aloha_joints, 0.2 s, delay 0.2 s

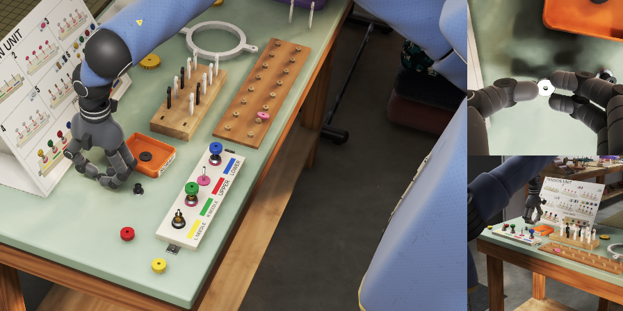R joints 118 -6 -118 85 -61 30 -11, 744 235 882, 0 0 -100, -97 -23 0, 12, tips 0 -19 158, 15 15 160, -15 15 160. Torso joints 544. Base. Camera -86 1071 2071, 37 -62 -69, -82 -56 6
[2.053, -0.106, -2.061, 1.487, -1.070, 0.517, -0.198, 0.08, 0.000, -0.019, 0.158, 0.015, 0.015, 0.160, -0.015, 0.015, 0.160, 0.544, 0.000, 0.000, 0.000]

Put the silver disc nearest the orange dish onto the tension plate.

[2.135, -0.079, -2.040, 1.531, -1.077, 0.577, -0.241, 0.00, 0.000, -0.014, 0.156, 0.015, 0.011, 0.158, -0.015, 0.011, 0.158, 0.542, 0.000, 0.000, 0.000]
